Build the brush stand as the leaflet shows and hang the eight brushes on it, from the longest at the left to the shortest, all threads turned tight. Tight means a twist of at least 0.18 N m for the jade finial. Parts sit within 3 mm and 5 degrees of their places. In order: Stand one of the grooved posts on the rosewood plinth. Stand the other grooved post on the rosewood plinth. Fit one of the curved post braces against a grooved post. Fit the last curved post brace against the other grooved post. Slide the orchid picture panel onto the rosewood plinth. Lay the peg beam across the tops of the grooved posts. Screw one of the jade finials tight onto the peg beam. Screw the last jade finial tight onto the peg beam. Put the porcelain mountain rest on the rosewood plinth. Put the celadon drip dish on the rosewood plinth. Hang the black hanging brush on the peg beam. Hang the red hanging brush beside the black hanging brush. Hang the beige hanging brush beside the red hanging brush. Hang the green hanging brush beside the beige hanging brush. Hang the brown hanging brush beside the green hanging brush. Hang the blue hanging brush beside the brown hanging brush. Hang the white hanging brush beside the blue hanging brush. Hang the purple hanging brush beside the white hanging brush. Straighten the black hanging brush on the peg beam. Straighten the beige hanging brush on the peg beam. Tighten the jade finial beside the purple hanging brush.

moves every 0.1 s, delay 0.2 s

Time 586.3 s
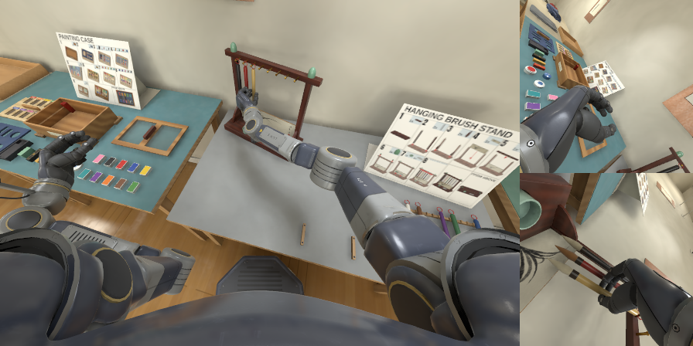C558 R496617425543500590410498543011t515534625i524559625m506560625r490542558l478541553e548594311 L382593337547503588588501453022t515472625i524435625m506435626r490460566l478461560e444635259 E500557

hold
R501498499
R502497499
R502496499
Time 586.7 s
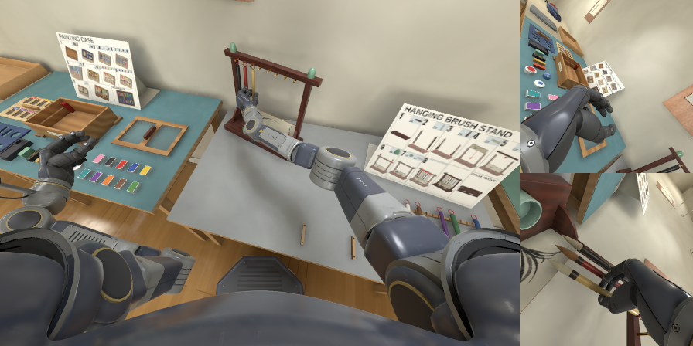C558 R496617425543500590410498543011t514534625i524559625m506560625r490542558l478541553e548594311 L382593337547503588588501453022t515472625i524435625m506435626r490460566l478461560e444635259 E500557

R501496498
hold
hold
hold
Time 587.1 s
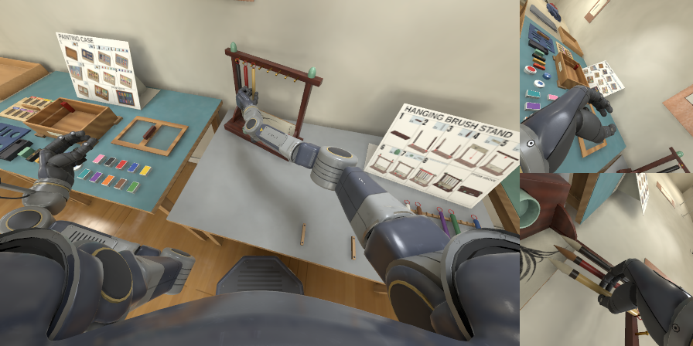C558 R496616425543500590410498543011t515534625i524559625m506560625r490542558l478541553e548594311 L382593337547503588588501453022t515472625i524435625m506435626r490460566l478461560e444635259 E500557

hold
hold
hold
hold
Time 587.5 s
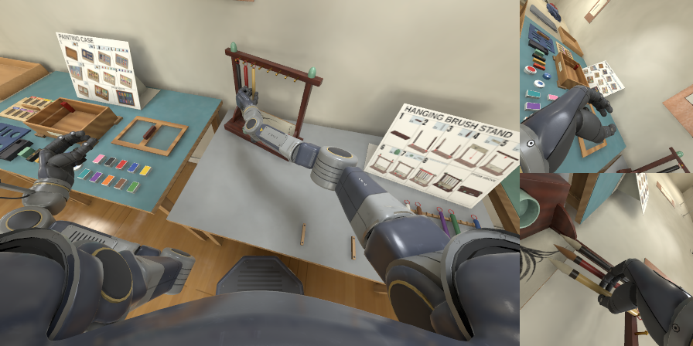C558 R496616425543500590410498543011t515534625i524559625m506560625r490542558l478541553e548594311 L382593337547503588588501453022t515472625i524435625m506435626r490460566l478461560e444635259 E500557

hold
R501498499500500499500t500508498
R501499499
R501500499500500499500
R501501498
R501501498
hold
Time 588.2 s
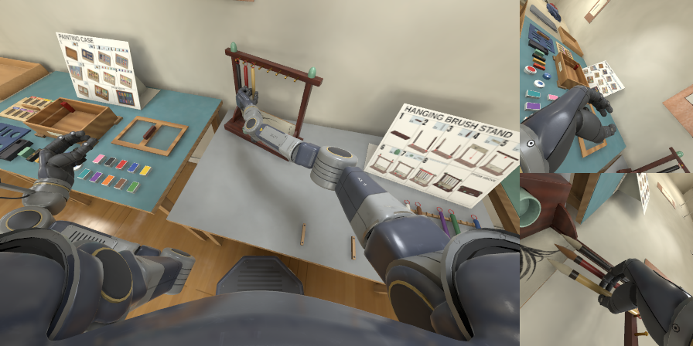C558 R496616425543500590410500543011t514534625i524559625m506560625r490542558l478541553e548594311 L382593337547503588588501453022t515472625i524435625m506435626r490460566l478461560e444635259 E500557

hold
hold
R502498499
R502498498
R502498498
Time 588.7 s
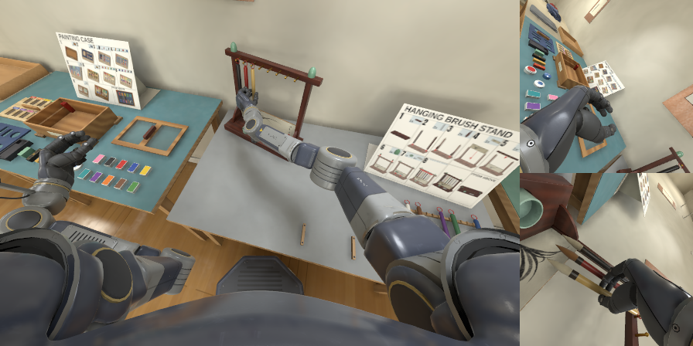C558 R496617425543500590410500543011t514534625i524559625m506560625r490542558l478541553e548594311 L382593337547503588588501453022t515472625i524435625m506435626r490460566l478461560e444635259 E500557

R502499498
R502500498
R502500498
hold
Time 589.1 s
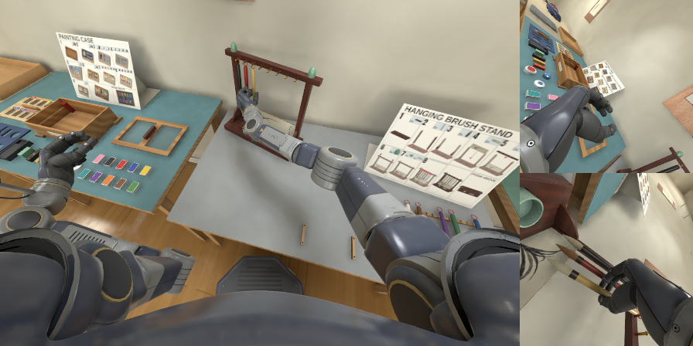C558 R497617425543500590410500543011t514534625i524559625m506560625r490542558l478541553e549595311 L382593337547503588588501453022t515472625i524435625m506435626r490460566l478461560e444635259 E500557

hold
Rt501508498i500497500
hold
hold
hold
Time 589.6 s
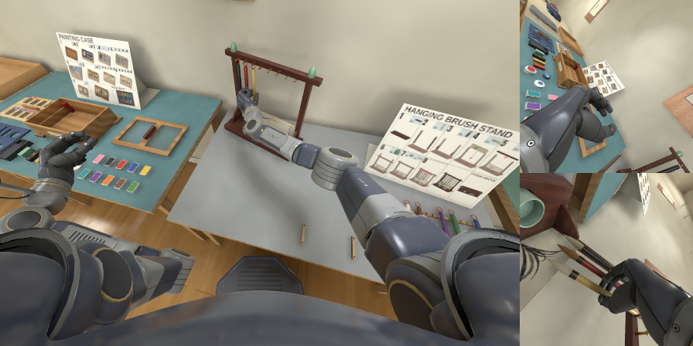C558 R497617425543500590410500543011t514534625i524560626m506560626r490542558l478541553e549595311 L382593337547503588588501453022t515472625i524435625m506435626r490460566l478461560e444635259 E500557

hold
hold
hold
hold
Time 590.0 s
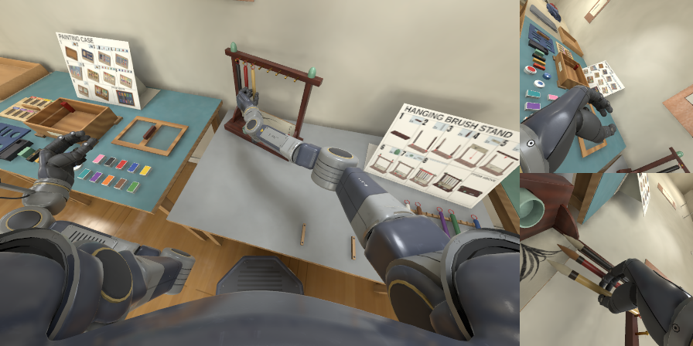C558 R497617425543500590410500543011t514534625i524560626m506560626r490542558l478541553e549595311 L382593337547503588588501453022t515472625i524435625m506435626r490460566l478461560e444635259 E500557

hold
R502497499
hold
R502497499
R502498499
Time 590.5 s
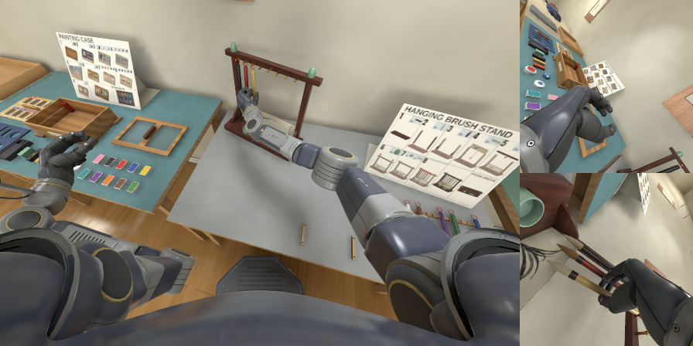C558 R497617425543500590410500543011t514534625i524560626m506560626r490542558l478541553e549595311 L382593337547503588588501453022t515472625i524435625m506435626r490460566l478461560e444635259 E500557

R502499500
hold
R501500499
hold
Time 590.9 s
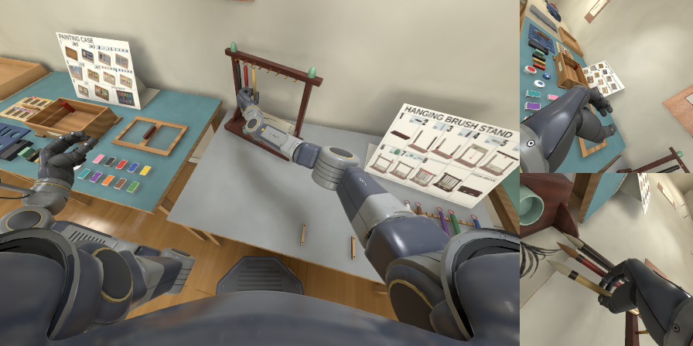C558 R497616426543500590410500543011t514534625i524560626m506560626r490542558l478541553e549594311 L382593337547503588588501453022t515472625i524435625m506435626r490460566l478461560e444635259 E500557

R501500498
R501500498
hold
hold
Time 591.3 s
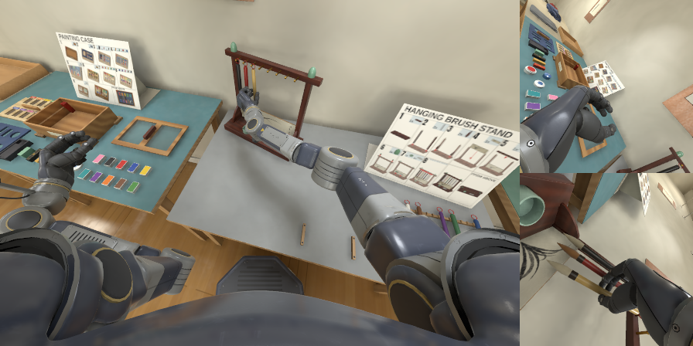C558 R497617425543500590410500543011t514534625i524560626m506560626r490542558l478541553e549594311 L382593337547503588588501453022t515472625i524435625m506435626r490460566l478461560e444635259 E500557

Rt501504499i500498499m500498499
Rt501500500i500500501m500499500
Rt500499500i500502500m500502500
Rt500497500i500503500m500503500
Rt500496500i500504500m500504500
Ri500505500m500503500r500500501l500500501
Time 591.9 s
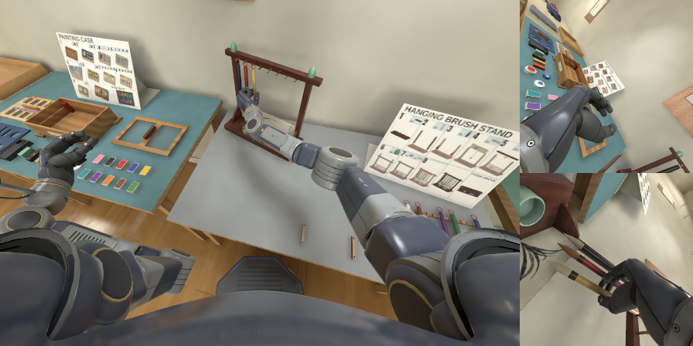C558 R497617426543500590410500543013t514533625i524561627m506561626r490542558l478541553e549595311 L382593337547503588588501453022t515472625i524435625m506435626r490460566l478461560e444635259 E500557

Ri500502500r500500503l501498503
Ri500500499r500500504l500499503
Rt501500500r500500504
Rl500500502
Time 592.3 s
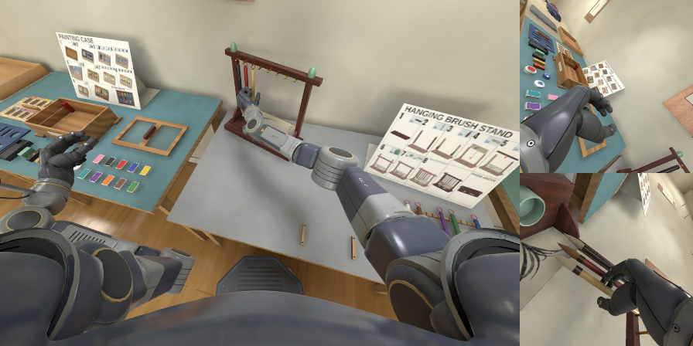C558 R497617425543500590410500543021t514529625i524565626m506565626r490542560l478541555e549595311 L382593337547503588588501453022t515472625i524435625m506435626r490460566l478461560e444635259 E500557

R500499496r500500502
R498499492r500500502l500500502
R496499486
R493499481r500499501
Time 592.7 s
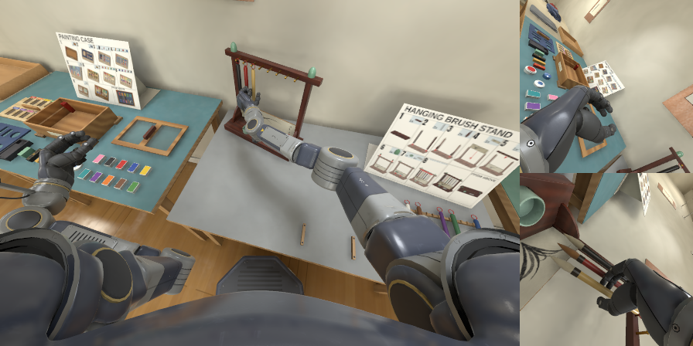C558 R497617425543500590410500543021t515529625i524564625m506565626r490542564l478540557e549595311 L382593337547503588588501453022t515472625i524435625m506435626r490460566l478461560e444635259 E500557

R491499476r500499501l501499501
R490499471e509509495
R490500464
R492499459
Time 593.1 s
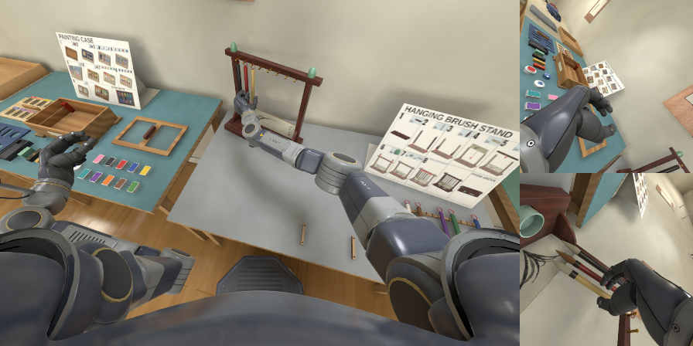C558 R494617418543500590410500543021t515529625i524564625m506565626r490541565l478540559e552599309 L382593337547503588588501453022t515472625i524435625m506435626r490460566l478461560e444635259 E500557

R495499455
R498499451
R500499450e514517485
R501499451e512515485
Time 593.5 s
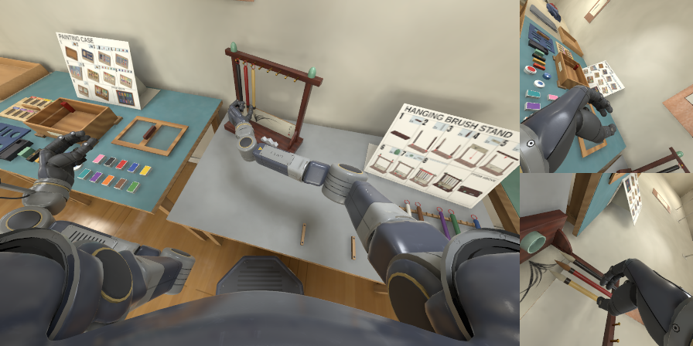C558 R490617401543500590410500543021t515529625i524565625m506565626r490540566l479539559e559605304 L382593337547503588588501453022t515472625i524435625m506435626r490460566l478461560e444635259 E500557

R501500456e509514486
R501500463
R501499475
hold
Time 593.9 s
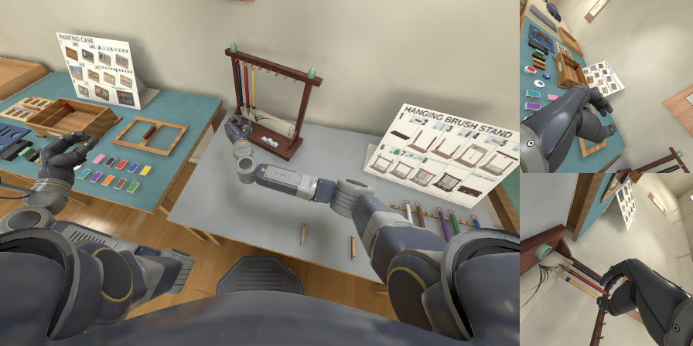C558 R489617380542500591409500542021t515529625i524565625m506565626r490540566l479539559e564613298 L382593337547503588588501453022t515472625i524435625m506435626r490460566l478461560e444635259 E500557

R501500498
hold
R501499499
B500497498
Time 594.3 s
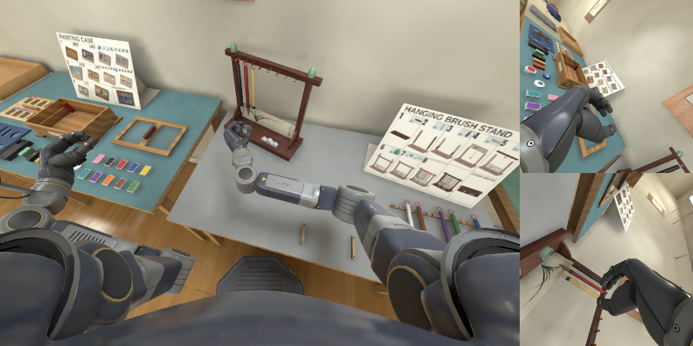C558 R489617374543500590410500543021t515529625i524565625m506565626r490540566l479539559e565615295 L382593337547503588588501453022t515472625i524435625m506435626r490460566l478461560e444635259 E500557

B502488493
B504476485
B505463477
B506453470
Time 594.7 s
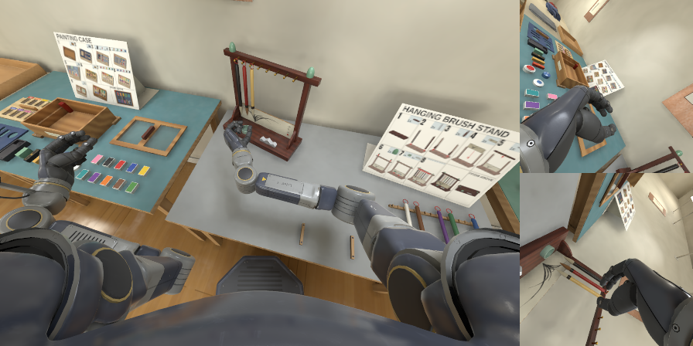C558 R490617374543500590410500543021t515529625i524565625m506565626r490540566l479539559e570615295 L383593337547503588588500453022t515472625i524435625m506435626r490460566l478461560e448635260 E500557

B508445466
B508440463
B508438461
B508440462
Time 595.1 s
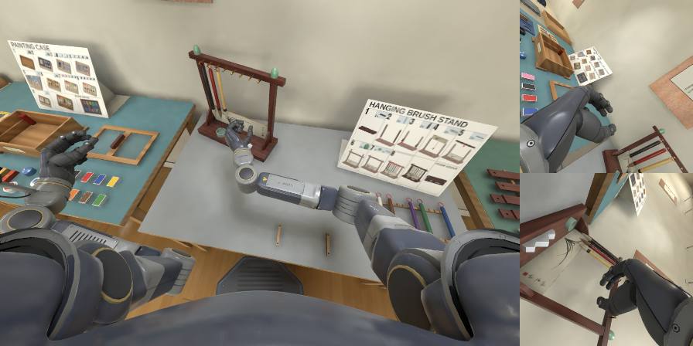C558 R489617374543500590410500543021t515529625i524565625m506565626r490540566l479539559e570615294 L383592337548504588588501452022t515472625i524435625m506435626r490460566l478461560e448635260 E500557

B507444464
B506449468
B506458474
B505469481
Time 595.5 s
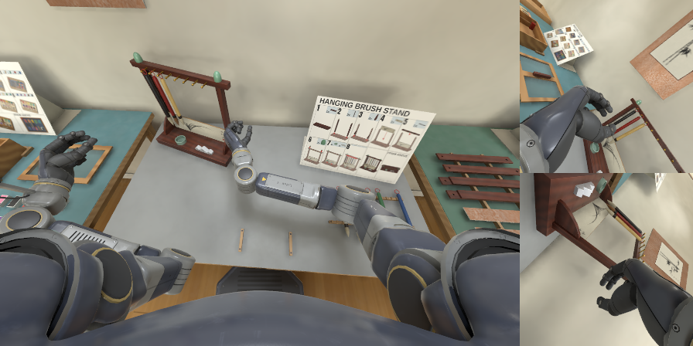C558 R489617373543500590410500543021t515529625i524565625m506565626r490540566l479539559e564615295 L382592337547504588588501453022t515472625i524435625m506435626r490460566l478461560e443635258 E500557

B503482488
hold
hold
hold
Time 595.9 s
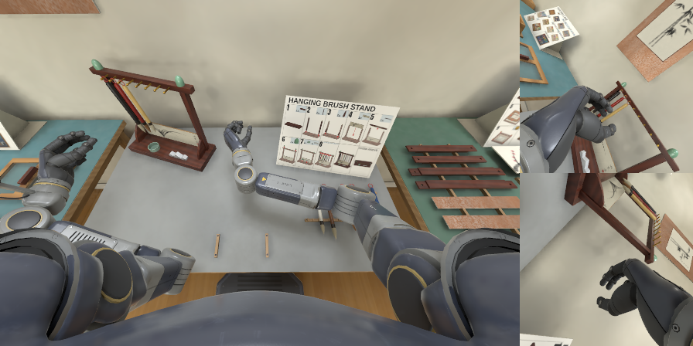C558 R488617374543500590410499543021t515529625i524565625m506565626r490540566l479539559e563615295 L381592337547504588588501453022t515472625i524435625m506435626r490460566l478461560e442635258 E500557

hold
hold
hold
hold
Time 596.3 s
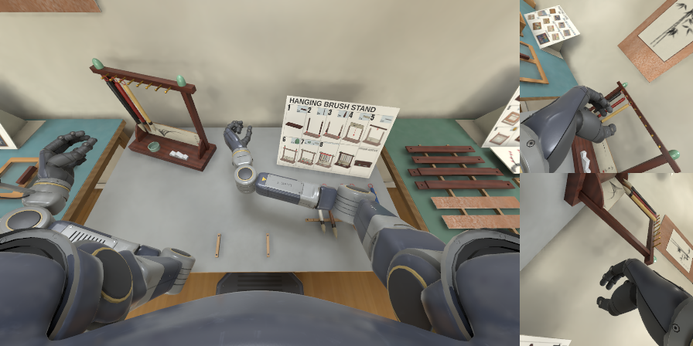C558 R489617374543500590410500543021t515529625i524565625m506565626r490540566l479539559e566615295 L382593337547503588588501453022t515472625i524435625m506435626r490460566l478461560e444635259 E500557

hold
hold
hold
R513494493496498502500
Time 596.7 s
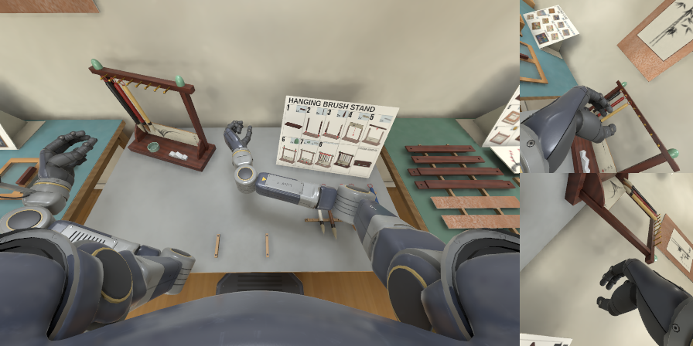C558 R489617374543500590410500543021t515529625i524565625m506565626r490540566l479539559e565615295 L382593337547503588588501453022t515472625i524435625m506435626r490460566l478461560e444635259 E500557

R525489487491497503500
R535484482488496505500
R540482479486495506500e542498483
R543481477484494506500e546490485
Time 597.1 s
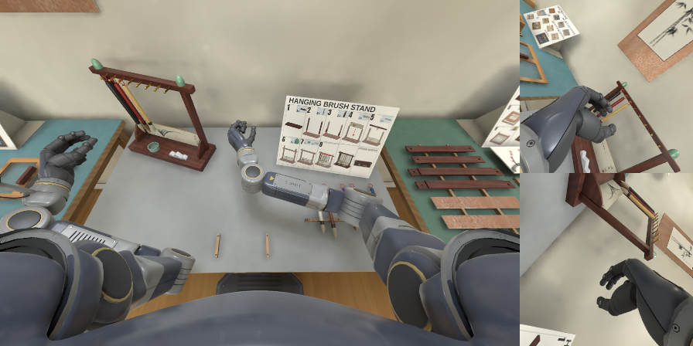C558 R494615371541507591409501541021t515529625i524565625m506565626r490540566l479539559e571616292 L382593337547503588588501453022t515472625i524435625m506435626r490460566l478461560e444635259 E500557

R545482476483494506500e548485484
R546487476483494506500e549481479
R546495476483494506500e551476473
R546504476483494506500
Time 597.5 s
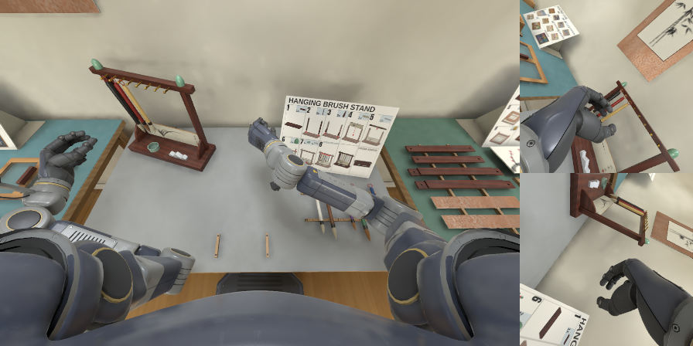C558 R511608361531531590405500532021t515529625i524565625m506565626r490540566l479539559e590613284 L382593337547503588588501453022t515472625i524435625m506435626r490460566l478461560e444635259 E500557

R546511476483494506500
R546517477482493506500
R545520478482493506500
R541520480484495506500
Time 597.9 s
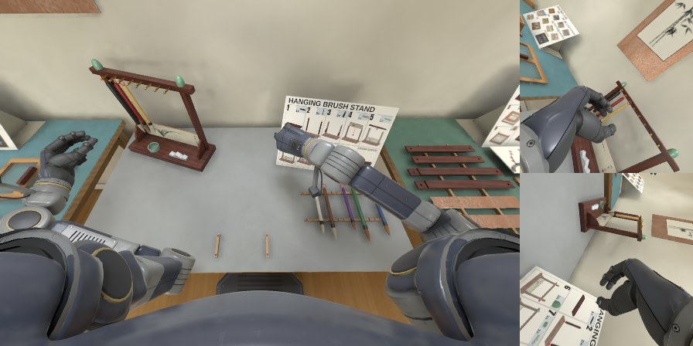C558 R530610350518554582403498523021t515529625i524565625m506565626r490540566l479539559e612602268 L382593337547503588588501453022t515472625i524435625m506435626r490460566l478461560e443635259 E500557

R538520482486496505500e522449468
R538522484486496504500e511474469
R541524483485496505500e501502466
R542526480484495506500e495517468
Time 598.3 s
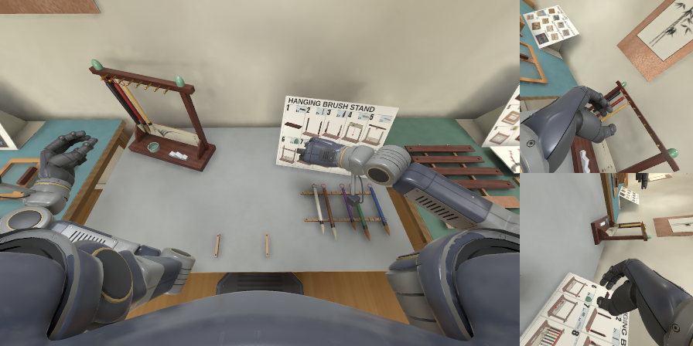C558 R547620341505573568401494515021t515529625i524565625m506565626r490540566l479539559e626579251 L382593337547503588588501453022t515472625i524435625m506435626r490460566l478461560e443635259 E500557

R542527479484494506500e494517476
R543528479484493506500e495512486
R543527479483493506500e497507495
R543526479483493506500e499503503
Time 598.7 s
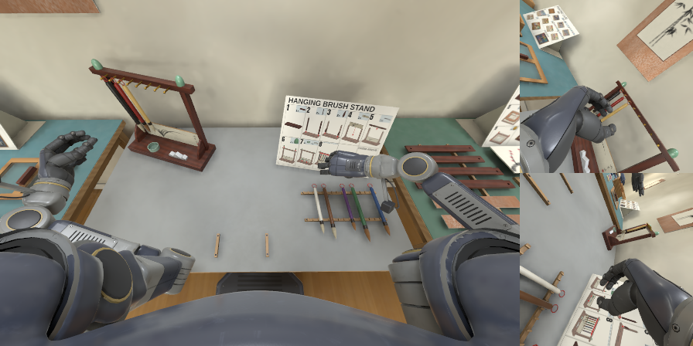C558 R565631332494586550401488510021t515529625i524565625m506565626r490540566l479539559e625583237 L382592337547503588588501453022t515472625i524435625m506435626r490460566l478461560e443635259 E500557

R544525479483494506500e501501509
R544525479483494506500e502499515
R542524479483494505500
R538522481485494504500
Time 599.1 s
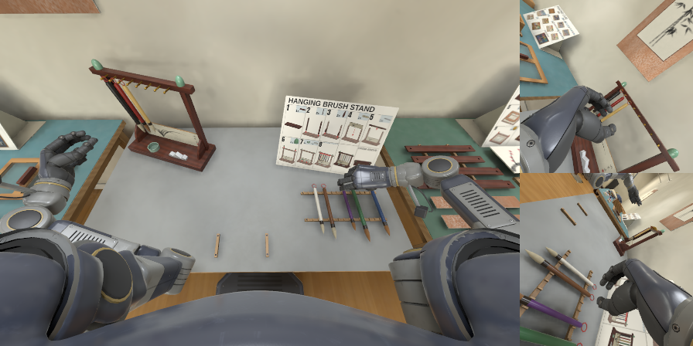C558 R583643322481594527402479504021t515529625i524565625m506565626r490540566l479539559e624585236 L382592337547503588588501453022t515472625i524435625m506435626r490460566l478461560e443635259 E500557

R532519484487495504500
R522514489490496502500
R510506494
hold
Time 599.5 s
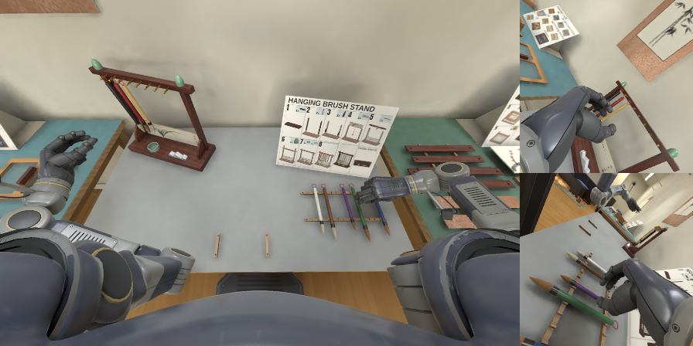C558 R599653313471595505404471501021t515529625i524565625m506565626r490540566l479539559e624586244 L382592337547504588588501453022t515472625i524435625m506435626r490460566l478461560e443635259 E500557

hold
hold
hold
hold
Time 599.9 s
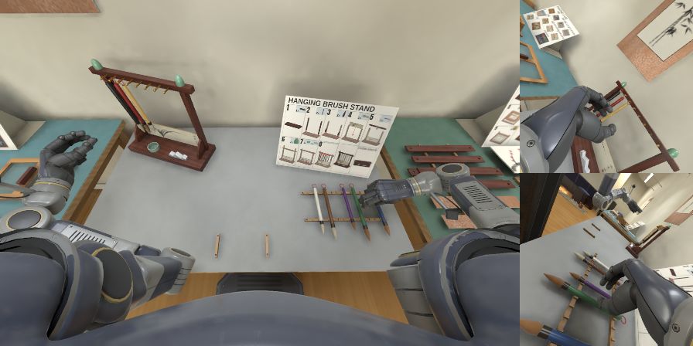C558 R602654311471596501404471501021t515529625i524565625m506565626r490540566l479539559e624587246 L382592337547503588588501453022t515472625i524435625m506435626r490460566l478461560e443635259 E500557

R499501500
R498501500
hold
hold
hold
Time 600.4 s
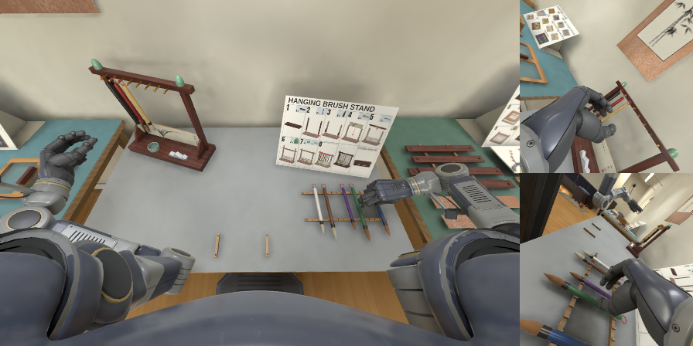C558 R601655311471596501404471501021t515529625i524565625m506565626r490540566l479539559e624587247 L382592337547504588588501453022t515472625i524435625m506435626r490460566l478461560e443635259 E500557

R500506499e500500504
R499513499e499503507
R499517499
R499518499499500500500
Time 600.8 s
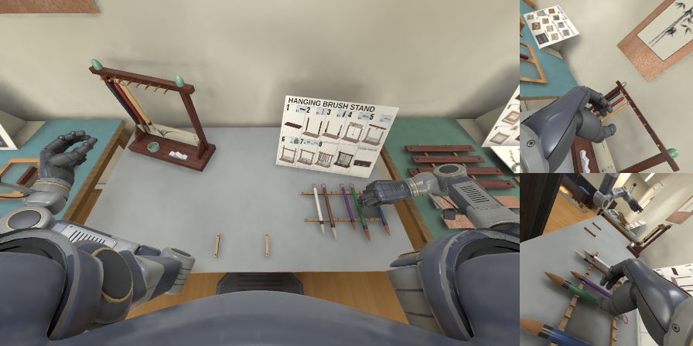C558 R601657311471596500404471501021t515529625i524565625m506565626r490540566l479539559e624587247 L382592337547503588588501453022t515472625i524435625m506435626r490460566l478461560e443635259 E500557

R500516499
R499513499500500500500
R499509499
R499505499t500506500i499496500m500495500
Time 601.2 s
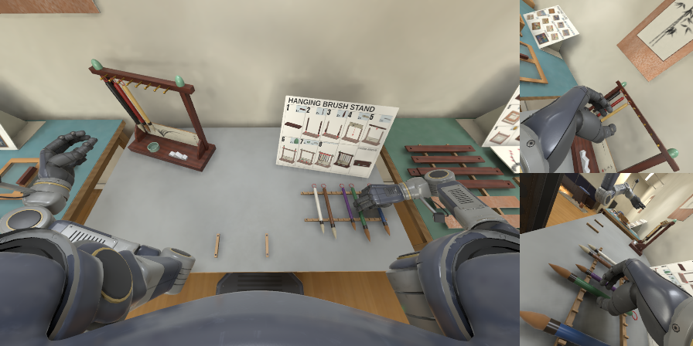C558 R601665311471596499404471501021t515529625i524565625m506565626r490540566l479539559e622591250 L382592337547504588588501453022t515472625i524435625m506435626r490460566l478461560e443635259 E500557

R500502499i499495500m500494500
Rt500506500i500495500m500494500
Ri500495500
Rt500504498i500499499m500498498
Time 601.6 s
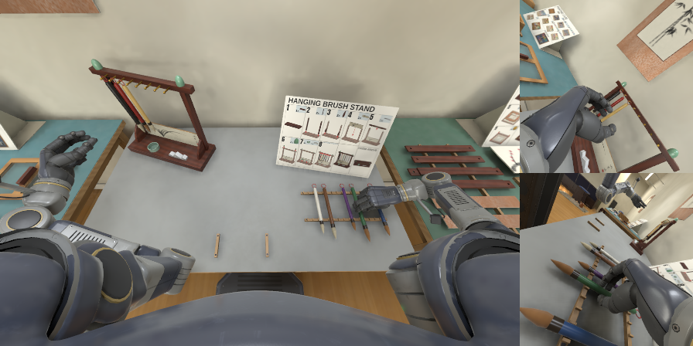C558 R601667311470596500404470501012t515533625i524561626m506560626r490540566l479539559e621592251 L382592337547503588588501453022t515472625i524435625m506435626r490460566l478461560e443635259 E500557

Rt500508497i499498499m500496498r500500498l500500498
Rr500500497
Ri499497499l501500497
Rr500500497
